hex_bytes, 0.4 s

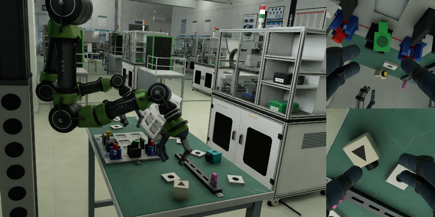R 63 402 890, 0 100 0, -88 0 47, 44, tips 0 -31 146, 12 30 147, -12 30 147. L -125 408 1282, 14 74 -66, 85 25 46, 48, tips 0 33 145, 12 -32 147, -12 -32 147. Base. Camera 530, 2 24 97, 100 -7 0

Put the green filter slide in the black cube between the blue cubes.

800800800800800800A76800800800800800800800800800820868A358AF7798E79D7800800800800800800800800800800800800
